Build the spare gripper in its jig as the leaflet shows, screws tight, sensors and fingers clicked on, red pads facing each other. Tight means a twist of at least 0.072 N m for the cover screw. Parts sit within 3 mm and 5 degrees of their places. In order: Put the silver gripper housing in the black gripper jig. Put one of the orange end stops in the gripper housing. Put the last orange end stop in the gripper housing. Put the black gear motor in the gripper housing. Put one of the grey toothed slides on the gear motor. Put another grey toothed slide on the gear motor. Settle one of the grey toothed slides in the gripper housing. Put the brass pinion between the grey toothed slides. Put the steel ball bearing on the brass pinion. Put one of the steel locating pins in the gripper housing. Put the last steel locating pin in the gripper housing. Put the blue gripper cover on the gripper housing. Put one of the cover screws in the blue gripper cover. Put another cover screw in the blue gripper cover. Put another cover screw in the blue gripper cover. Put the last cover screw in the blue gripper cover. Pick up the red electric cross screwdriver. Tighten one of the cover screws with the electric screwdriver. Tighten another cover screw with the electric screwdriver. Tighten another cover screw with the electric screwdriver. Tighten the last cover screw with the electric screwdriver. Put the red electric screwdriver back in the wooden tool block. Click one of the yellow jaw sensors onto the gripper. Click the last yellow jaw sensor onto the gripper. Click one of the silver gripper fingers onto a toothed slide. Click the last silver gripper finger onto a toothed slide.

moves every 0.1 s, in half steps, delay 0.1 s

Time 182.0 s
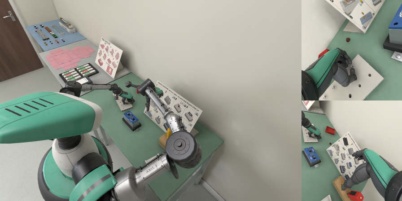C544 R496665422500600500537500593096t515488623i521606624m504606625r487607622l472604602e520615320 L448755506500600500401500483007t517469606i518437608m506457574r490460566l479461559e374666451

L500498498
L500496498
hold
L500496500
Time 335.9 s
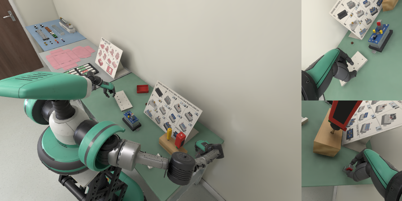C544 R569748388500600500468500595007t515530624i515561626m507543574r490540566l478539560e523656324 L417718493500600500402500481009t514471624i515436625m506456574r490460566l478461560e315664459

Rt501510497i502488496m500500499r500500499l501500499
Rt502522492i504478491m500500497r500500497l501500497
Rt504532487i506472486
R500496500t504531487m500500497r500500497l501500497
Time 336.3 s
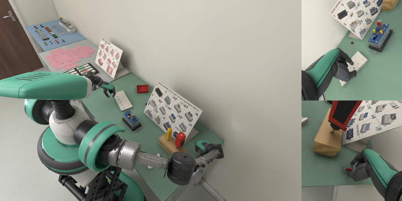C544 R569748388500600500468500595005t515531624i516558625m507544572r490540563l479539557e523656324 L417718493500600500402500481009t514471624i515436625m506456574r490460566l478461560e315664459

R498478502t504532487i506472486m500500497r500500497l501501497
R494456506t504531487m500500497
R482436520500498500500m500500497r500500497l500500498
R468422538500494500500m500500497r500501497l500500498
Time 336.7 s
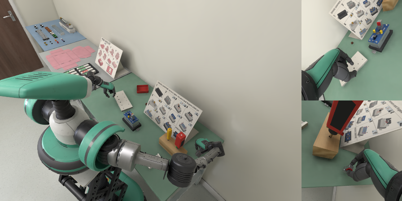C544 R569742389500600500468500595005t515532624i516558625m507544569r490540561l479540555e523654322 L417718493500600500402500481009t514471624i515436625m506456574r490460566l478461560e315664459

R457410552500494500500
R451406560500494500500m500500497r500501498l500501498
R449404563500492502500
R449404563498492502500m500500497r500501498l500501499
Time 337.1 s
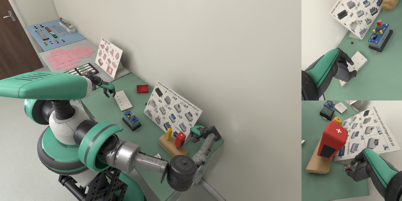C544 R559722400501600500463500593005t515532624i516558625m507544566r490541558l479540552e521650317 L417718493500600500402500481009t514471624i515436625m506456574r490460566l478461560e315664459

R449402563498492500500
R449404563500492500500
R447406565500492502500t505531487m500501499r499502499l500501499
R443414569500492502500
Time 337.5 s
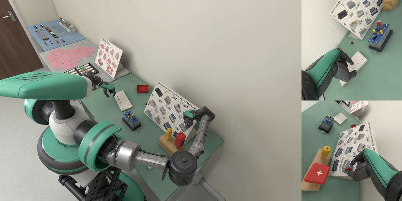C544 R548702414501600500458501591005t514532624i516558625m507544563r490541556l478541552e522646319 L417718493500600500402500481009t514471624i515436625m506456574r490460566l478461560e315664459

R433434575500492500500e508474546 Le500502500
R423456581500492500500e509474554
R415476585500494502500e507478560
R409490585500494502500
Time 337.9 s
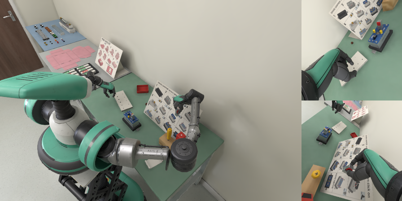C544 R533689430500600499453501588005t515532624i516558625m507545563r490543556l478542551e524641329 L417718493500600500402500481009t514471624i515436625m506456574r490460566l478461560e315664459

R401500575500492500500
R395500565502492500500
R389502553502492500500e496486548
R384506545502492500500e494484550
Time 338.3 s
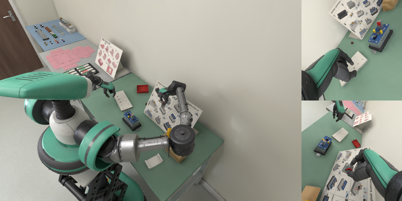C544 R511689446500600499448501585005t515532624i516558625m507545563r490543556l478542551e525638342 L417718493500600500402500481009t514471624i515436625m506456574r490460566l478461560e315664459

R386520541500494500500e493490552
R388536537500494500500e491496556
R392554531500492500500e489504558
R398562529502492502500e485506562
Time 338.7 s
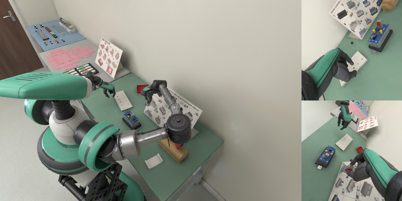C544 R487695455501600498443502582005t515532624i516558625m507545563r490543556l478542551e523636355 L417718493500600500402500481009t514471624i515436625m506456574r490460566l478461560e315664459

R400570525502492502500e481510566
R402568523502494500500e477512568
R410562523502494500500e473508566
R420558521500494500500
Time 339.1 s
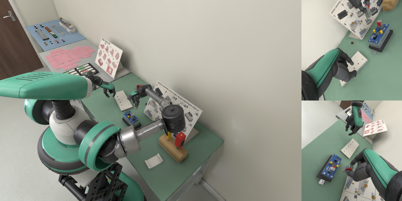C544 R463710461500600499438501579005t515532624i516558625m507545563r490543556l478542551e517638373 L417718493500600501402500481009t514471624i515436625m506456574r490460566l478461560e315664459

R434552517500496500500
R450544512502496500500
R472538508
R488530502
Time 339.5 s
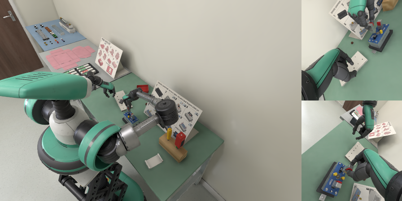C544 R452720464500600499436501577005t515532624i516558625m507545563r490543556l478542551e513640381 L417718493500600500402500481009t514471624i515436625m506456574r490460566l478461560e315664459

R498518500
hold
hold
hold
R500500500502502502500
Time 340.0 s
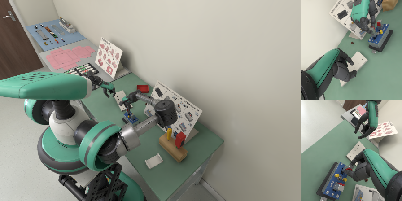C544 R451723464500600499436501577005t515532624i516558625m507545563r490543556l478542551e512643383 L417718493500600500402500481009t514471624i515436625m506456574r490460566l478461560e315664459

R502504498504506504500
R502506496504506504500
hold
R500502500
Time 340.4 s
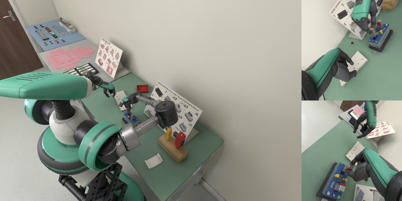C544 R452724464498600502438498579005t515532624i516558625m507545563r490543556l478542551e513643381 L417718493500600500402500481009t514471624i515436625m506456574r490460566l478461560e315664459

R500502500
R500504500t506531486
R500506500
R500506500
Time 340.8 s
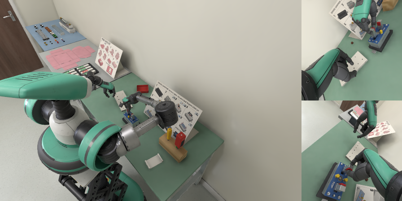C544 R452725464498600501438498579005t516532624i516558625m507545563r490543556l478542551e513644382 L417718493500600500402500481009t514471624i515436625m506456574r490460566l478461560e315664459

R500506498
R500506498
R500508498
R500500500
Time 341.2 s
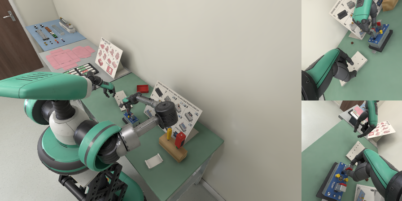C544 R452725464498600502438498579005t516532624i516559625m507545563r490543556l478542551e513644382 L417718493500600500402500481009t514471624i515436625m506456574r490460566l478461560e315664459

hold
R500494500
hold
hold
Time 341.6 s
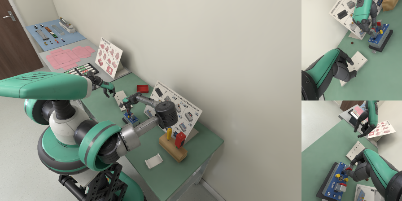C544 R452725464498600501438498579005t516532624i516559625m507545563r490543556l478542551e513644382 L417718493500600500402500481009t514471624i515436625m506456574r490460566l478461560e315664459

hold
R500492500
R500486500
Rt504530487
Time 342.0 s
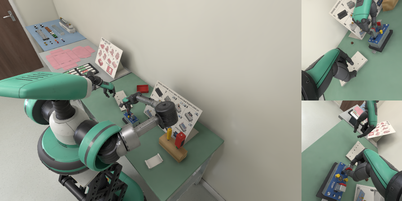C544 R452724464498600502438498579005t516532624i516559625m507545563r490543556l478542551e513643381 L417718493500600500402500481009t514471624i515436625m506456574r490460566l478461560e315664459

hold
hold
R500498500500498500500
R502500500502494500500
R502500500504490500500
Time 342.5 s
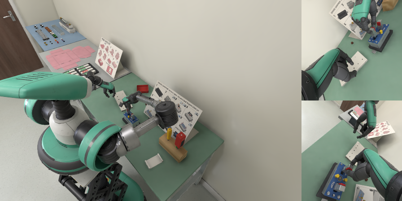C544 R452724464498600501438498578005t516532624i516558625m507545563r490543556l478542551e513643381 L417718493500600500402500481009t514471624i515436625m506456574r490460566l478461560e315664459

R502500498502490500500
R502500500502492500500
R500502500
hold
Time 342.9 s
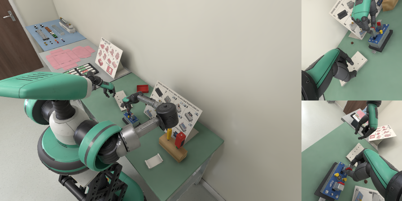C544 R452724464498600503433496574005t516532624i516558625m507545563r490543556l478542551e514645380 L417718493500600500402500481009t514471624i515436625m506456574r490460566l478461560e315664459

R500502500
R500504500
R500504500
R500504500
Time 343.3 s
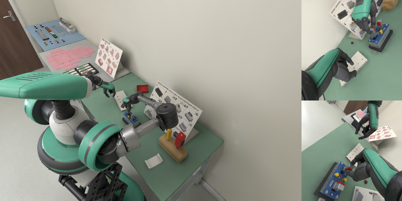C544 R452725464498600503433496574005t516532624i516558625m507545563r490543556l478542551e514646380 L417718493500600500402500481009t514471624i515436625m506456574r490460566l478461560e315664459

R500506500t503530487
R500506500
R500506500
R500508500
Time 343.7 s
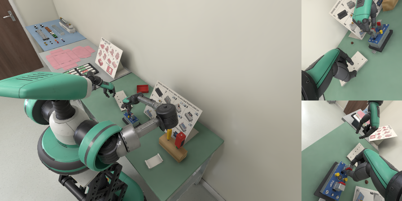C544 R452726464498600503433496574005t516532624i516559625m507545563r490543556l478542551e514647381 L417718493500600500402500481009t514471624i515436625m506456574r490460566l478461560e315664459

R500508498
R500508498
R500508500
R500506500
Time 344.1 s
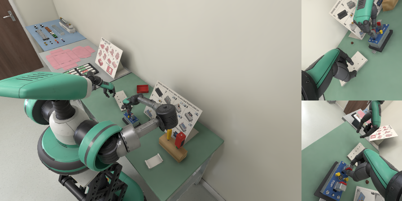C544 R452728464498600504433496574005t516532624i516559625m507545563r490543556l478542551e513648381 L417718493500600500402500481009t514471624i515436625m506456574r490460566l478461560e315664459

R500498498
hold
hold
R500500500
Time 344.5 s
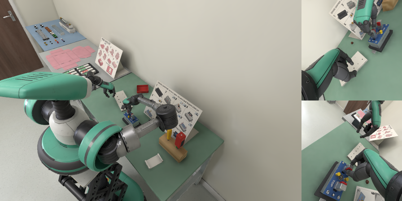C544 R452728464498600504433496574005t516532624i516559625m507545563r490543556l478542551e514648381 L417718493500600500402500481009t514471624i515436625m506456574r490460566l478461560e315664459

Rt502530487
hold
hold
hold
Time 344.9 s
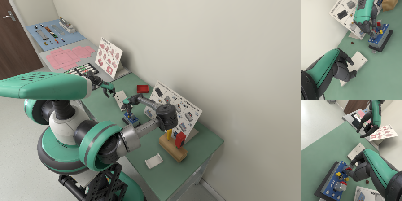C544 R452728464498600504433496574005t515532624i516559625m507545563r490543556l478542551e513648381 L417718493500600500402500481009t514471624i515436625m506456574r490460566l478461560e315664459

R500502500
R500506500
R500510500
R500514500
R500518500
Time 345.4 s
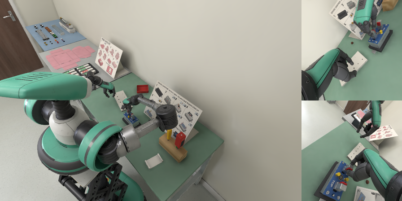C544 R452728464498600504433496574005t515532624i516558625m507545563r490543556l478542551e513648381 L417718493500600501402500481009t514471624i515436625m506456574r490460566l478461560e315664459

R500520500
R500522498
hold
R502518500
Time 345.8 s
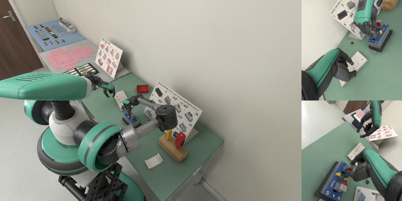C544 R452728464498600504433495574005t515532624i516558625m507545563r490543556l478542551e513649381 L417718493500600501402500481009t514471624i515436625m506456574r490460566l478461560e315664459

R502512500
R500504500
R500500500
R502496500
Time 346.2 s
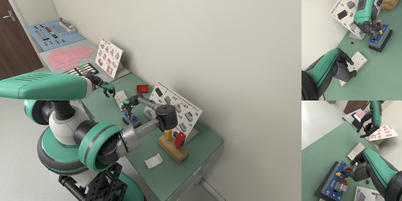C544 R452728464498600504433496574005t515532624i516558625m507545563r490543556l478542551e513648381 L417718493500600500402500481009t514471624i515436625m506456574r490460566l478461560e315664459

hold
R500494500
hold
Ri506471485
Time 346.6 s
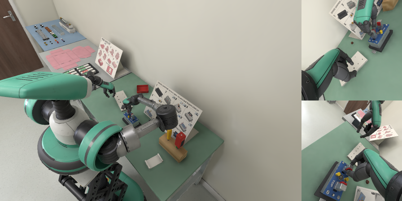C544 R452727464498600503433496574005t515532624i516558625m507545563r490543556l478542551e514648381 L417718493500600500402500481009t514471624i515436625m506456574r490460566l478461560e315664459

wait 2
Rt502520493i504480492
Rt501505499i501495499
Rt500499500i499501500
Rt499499500i498501500
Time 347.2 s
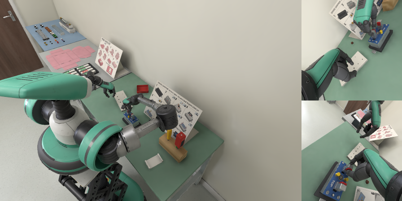C544 R452727464498600504433496574006t516531624i519559626m507545563r490543556l478542551e514648381 L417718493500600500402500481009t514471624i515436625m506456574r490460566l478461560e315664459

Rt500499499i499502499
Rt500498499i499502499
Rt500494500i499507499m500500502r500499502l500499501
Rt500495500m500497504r501497503l501497503
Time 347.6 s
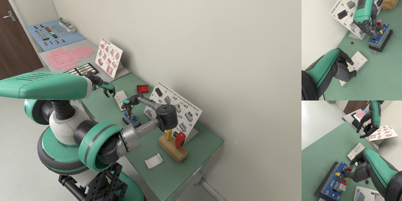C544 R452727464498600504433496574009t515529624i516562625m507545563r490543556l478542551e514648381 L417718493500600500402500481009t514471624i515436625m506456574r490460566l478461560e315664459

Rt500498500m500500505r500499505l501498505
Rm499500506r500499503
R500496500t500501501m499500506r500501505l500500502
R500478500m500500506r500499505l500501503
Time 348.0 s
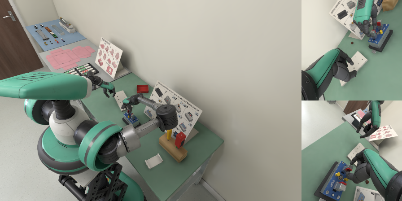C544 R452727464498600504433496574016t515525624i515568625m507544568r490541560l479539555e514648381 L417718493500600500402500481009t514471624i515436625m506456574r490460566l478461560e315664459

R500458496t500494500i500506500m500499503r500499505
R504440484t500494500m500500502r500500502l500500503e510464482
R508430468r500500501
R513430444
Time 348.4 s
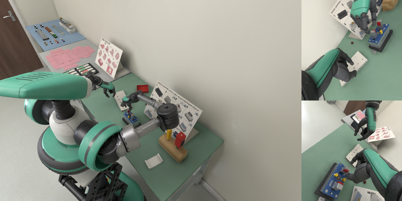C544 R452717462498600504433496574023t515521624i515573625m506543574r490540566l478540559e516641376 L417718493500600500402500481009t514471624i515436625m506456574r490460566l478461560e315664459

R517438428
R519446426
R515452434
R513460446e513480442
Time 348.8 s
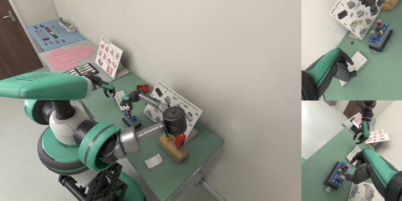C544 R456704447498600504433495574024t515520624i515574625m506543574r490540566l478539559e522636360 L417718493500600500402500481009t514471624i515436625m506456574r490460566l478461560e315664459

R510468458
R508478468
R506484478
hold
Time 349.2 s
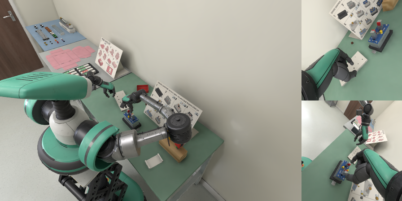C544 R458698440498600504433496574024t515520624i515574625m506543574r490540566l478539559e523634353 L417718493500600500402500481009t514471624i515436625m506456574r490460566l478461560e315664459

R500498496
hold
R500500500
hold
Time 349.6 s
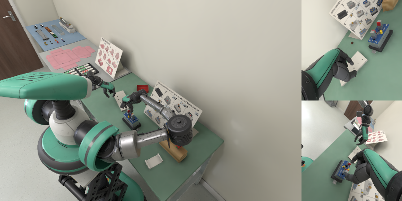C544 R458697438498600504433496574024t515520624i515574625m506543574r490540566l478539559e523634352 L417718493500600500402500481009t514471624i515436625m506456574r490460566l478461560e315664459

hold
hold
hold
hold
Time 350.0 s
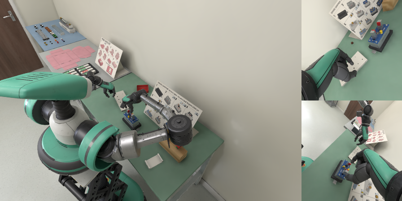C544 R458697438498600503433496574024t515520624i515574625m506543574r490540566l478539559e523634352 L417718493500600500402500481009t514471624i515436625m506456574r490460566l478461560e315664459

hold
hold
hold
hold
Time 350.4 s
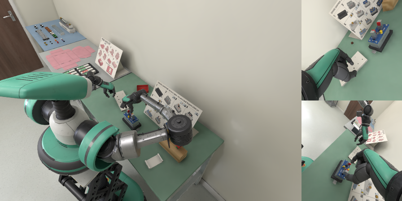C544 R458697438498600503433496574024t515520624i515574625m506543574r490540566l478539559e523634352 L417718493500600500402500481009t514471624i515436625m506456574r490460566l478461560e315664459

done
